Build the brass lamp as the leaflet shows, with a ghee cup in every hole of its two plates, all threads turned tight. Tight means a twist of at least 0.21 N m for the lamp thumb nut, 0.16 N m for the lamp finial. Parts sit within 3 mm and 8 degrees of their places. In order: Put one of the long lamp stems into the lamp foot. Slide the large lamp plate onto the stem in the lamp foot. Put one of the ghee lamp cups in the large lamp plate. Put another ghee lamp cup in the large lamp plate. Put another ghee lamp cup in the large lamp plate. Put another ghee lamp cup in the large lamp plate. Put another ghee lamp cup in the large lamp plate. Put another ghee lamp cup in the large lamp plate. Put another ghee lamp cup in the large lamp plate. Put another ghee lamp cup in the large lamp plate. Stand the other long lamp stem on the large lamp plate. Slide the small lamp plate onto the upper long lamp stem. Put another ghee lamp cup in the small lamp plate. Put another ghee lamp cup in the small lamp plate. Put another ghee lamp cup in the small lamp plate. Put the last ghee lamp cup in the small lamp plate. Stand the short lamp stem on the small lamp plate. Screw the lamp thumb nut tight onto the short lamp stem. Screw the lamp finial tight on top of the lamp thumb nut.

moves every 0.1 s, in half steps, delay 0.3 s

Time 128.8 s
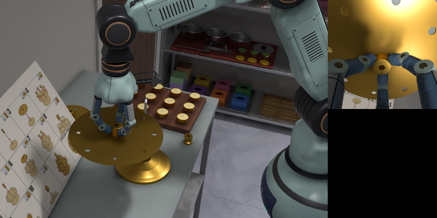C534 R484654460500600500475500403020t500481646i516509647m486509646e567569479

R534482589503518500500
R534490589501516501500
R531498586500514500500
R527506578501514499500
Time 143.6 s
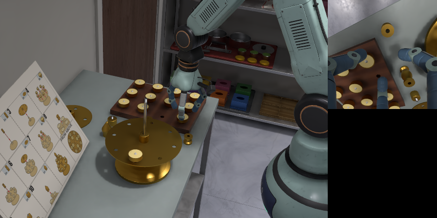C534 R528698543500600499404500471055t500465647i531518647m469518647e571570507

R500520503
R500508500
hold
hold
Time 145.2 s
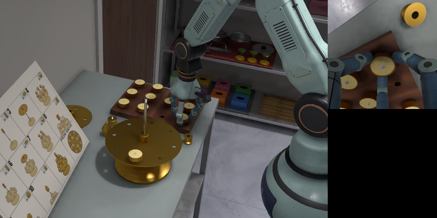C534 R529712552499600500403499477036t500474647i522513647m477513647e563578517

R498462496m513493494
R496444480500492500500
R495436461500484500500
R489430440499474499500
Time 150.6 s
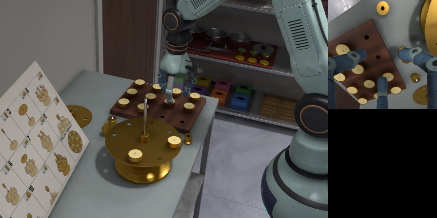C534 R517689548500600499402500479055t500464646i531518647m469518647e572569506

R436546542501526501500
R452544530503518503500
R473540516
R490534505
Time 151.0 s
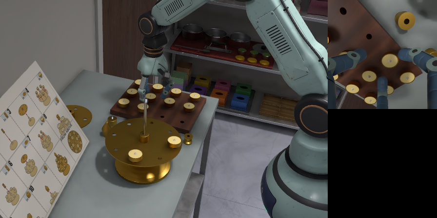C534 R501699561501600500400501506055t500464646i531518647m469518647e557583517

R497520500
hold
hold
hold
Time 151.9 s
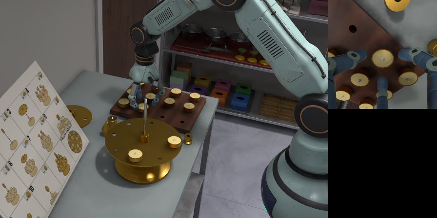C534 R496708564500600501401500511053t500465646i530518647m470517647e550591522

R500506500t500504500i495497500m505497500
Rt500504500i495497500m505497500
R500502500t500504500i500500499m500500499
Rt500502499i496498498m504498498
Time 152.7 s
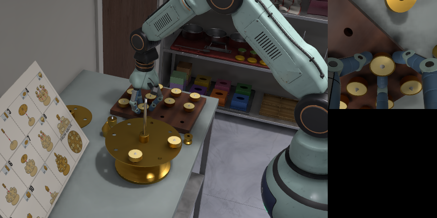C534 R496713564500600501401500511036t500474646i522513647m478513647e548593523

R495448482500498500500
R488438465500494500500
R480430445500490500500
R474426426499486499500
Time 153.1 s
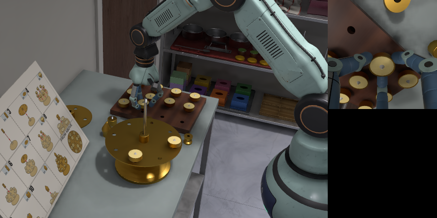C534 R496707563500600501401500511034t500474646i521512646m479512646e550591522

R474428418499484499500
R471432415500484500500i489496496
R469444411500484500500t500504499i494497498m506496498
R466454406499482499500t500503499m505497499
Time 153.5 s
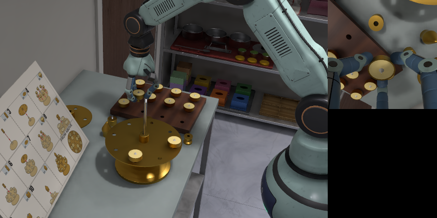C534 R491692550500600501400500503023t500478645i516509644m484510644e554583513

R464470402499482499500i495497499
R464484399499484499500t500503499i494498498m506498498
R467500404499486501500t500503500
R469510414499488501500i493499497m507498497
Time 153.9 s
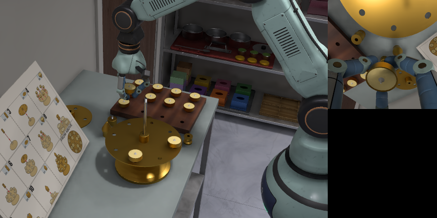C534 R484680527500600501401500488010t500484643i511505643m489505643e556577501

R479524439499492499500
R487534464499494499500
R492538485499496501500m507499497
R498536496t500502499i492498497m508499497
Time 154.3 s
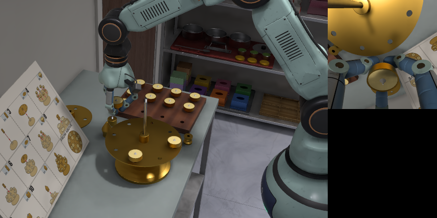C534 R478681510500600501402500480008t500486643i510505643m490504643e554578495

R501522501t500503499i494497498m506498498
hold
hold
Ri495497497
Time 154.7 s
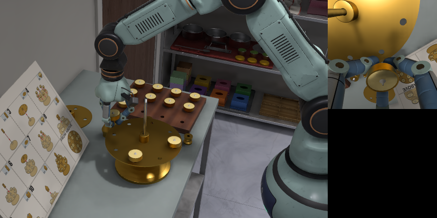C534 R477688506500600501402500478006t500486644i508505642m493505642e551581494

R500502500m505497497
R501510499
R501520499
R503522500i495496497
R503520500
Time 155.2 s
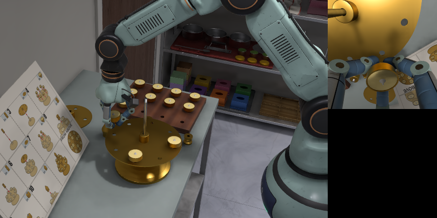C534 R477689507500600501402500478005t500486644i508505643m493505643e550581494

R500512500
Rm504497497
hold
hold
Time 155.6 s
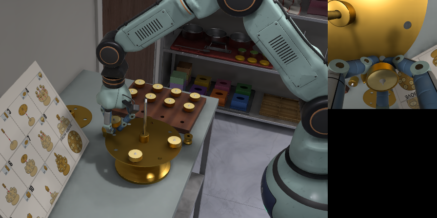C534 R477694506500600501402500478005t500486644i508505643m493505643e549583494

R501500501t500502499i498498499m502498499
Rt500501500i500500501m501500500
Rt500498500i502501500m498501500
Rt500497500i502501500m498502500
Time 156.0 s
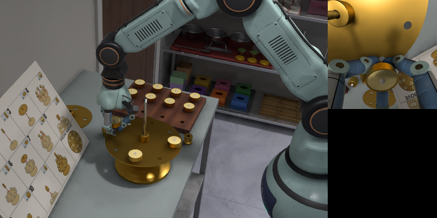C534 R477694506500600501402500478005t500486644i508505643m492504643e549583494

Rm498501500
hold
hold
R500504500
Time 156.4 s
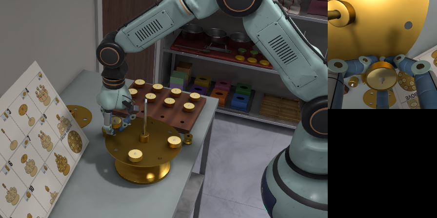C534 R477694507500600501402500478010t500483644i510506643m491506643e549583494

R499506499
R497508500
R497508500
hold
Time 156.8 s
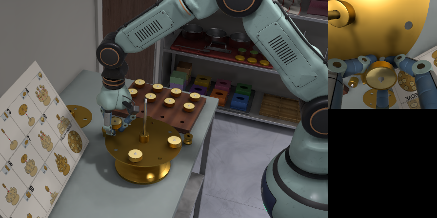C534 R477694507500600501402500478012t500482644i511506644m490506643e548583494

hold
R500500500
hold
Rt500496501i506503501m494503501
Rt500494501i508505502m492505502
Rt500493501i508505502m491505502
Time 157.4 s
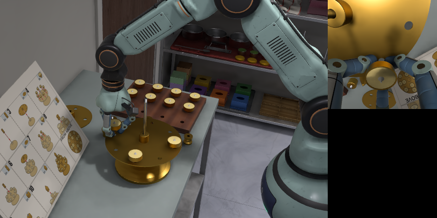C534 R477696507500600501402500478012t500482644i511506644m490506643e548584494

Rt500495501i506504502m494503502
Rt500498501m496502501
Rt500500501m498501501
Ri502501501
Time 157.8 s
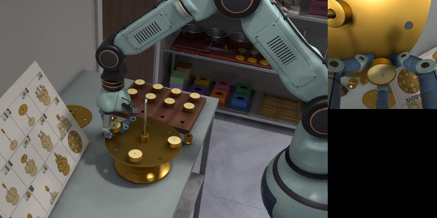C534 R477696507500600501402500478026t500477645i517510645m483510645e548584494

Ri502501500
Rm499500500
Ri502501500
Ri501500500
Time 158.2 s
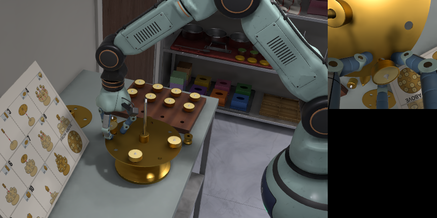C534 R477696507500600501402500478032t500475646i520512646m479512646e548584494

hold
Rt500493500i506503500m495503500
Rt500490500i511506500m491505500
Ri512507500m492505500
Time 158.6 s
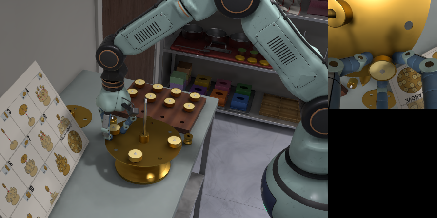C534 R477696507500600501402500478034t500475647i522513646m478512646e548584494

hold
hold
hold
hold
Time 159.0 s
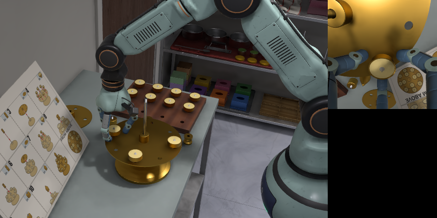C534 R477696507500600501402500478052t500466647i530517646m471516646e548584494

Ri500500501
Ri499499501
R500498500i498499501
R500496500i498499500
R499494501i497499500
R500490500
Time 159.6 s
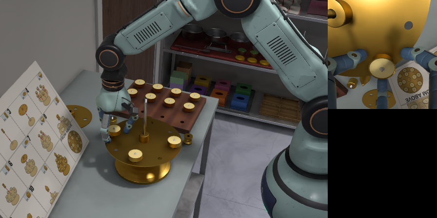C534 R477696507500600501402500478057t500465647i534520647m469518646e548583494

R500478500
R499464504
R493460520500502500500
R485464541500506500500
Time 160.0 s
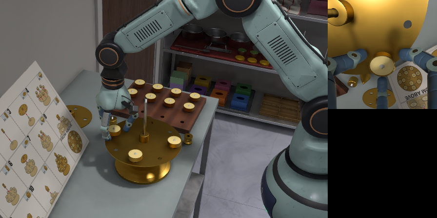C534 R477694507500600501402500478055t500465647i531518647m469518646e548583494

R476472569500514500500
R470478591500520500500
R469486604500522500500
R477498608500524500500
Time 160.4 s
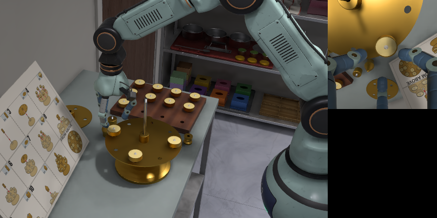C534 R475686513500600501402500481055t500465647i531518647m469518646e550582496

R492514608500526500500
R508526606500528500500
R520540601501528501500
R530548593501526501500
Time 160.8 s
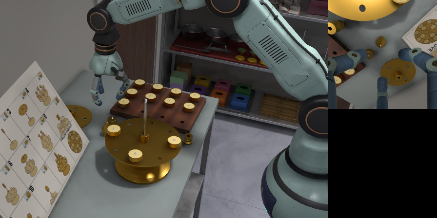C534 R469684538500600500400500501055t500465647i531518647m469518646e544590508

R535554584500522500500
R534554576501520501500
R529552563503516500500
R521544545501510499500
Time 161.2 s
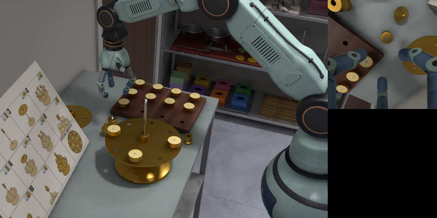C534 R473693557500600499402500519055t500465647i531518647m469518646e543595517

R511540523
R503534508501502501500
R500520500
hold
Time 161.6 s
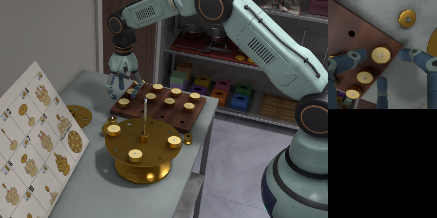C534 R479703569501600499404501529055t500465647i531518647m469518646e543601525

hold
R501512499t500505500i495497500m504498500
R501524499
R501524499t500505500i495497499m504498500
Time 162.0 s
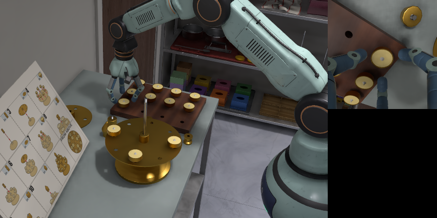C534 R479707570500600500404500529055t500465647i531518647m469518646e542603526

R500518500t500505500i495497499m504498500
R500512500t500505500i495497500m504498500
R500506500t500505500m504498500
Rt500505500i496497500m504497500
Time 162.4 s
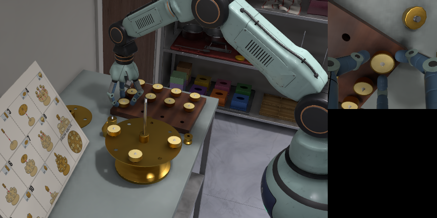C534 R479712569500600500404500529043t500471647i525515646m474515646e541605527

R501502499t500500499i500499500m504497500
Rt500502499i496497499m503498499
Rt500506498i491495497m507496497
R500498500t500508498i490495496m508496497
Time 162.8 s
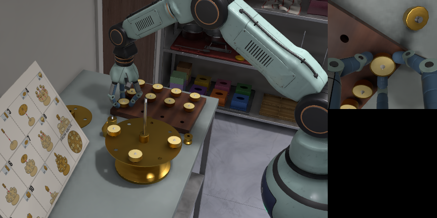C534 R479712569500600500404500529036t500475647i522513647m476514647e541606527

R500482500m508496497
R501462499i491494496
R510448485500496500500t500507497m509495496
R521442468500494500500i490494496
R535438448500490500500
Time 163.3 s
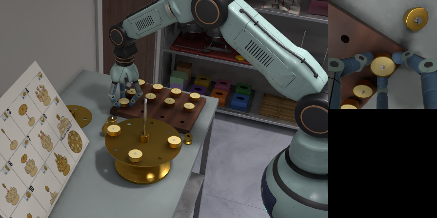C534 R479711569500600500404500529034t500476646i521513647m477513647e541605526

R546434434500488500500t500508497i489494495m510495496
R552434423499486499500t500509497i488493495m511494496
R553442419499484499500i487493494m511493495
R555452417499482499500
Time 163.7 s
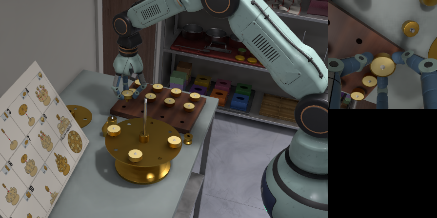C534 R484699563500600500403499525034t500476646i521513647m478513646e547593521

R557460412500482497500
R558472410500482497500i488492494m512494495
R561484407499482499500
R561498410499484499500
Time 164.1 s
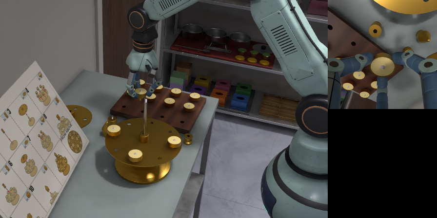C534 R496687546499600500401499513034t500476646i521513646m477513646e559577508

R559508413499486499500
R548514428499490499500
R536516444499494499500
R521522468499496499500
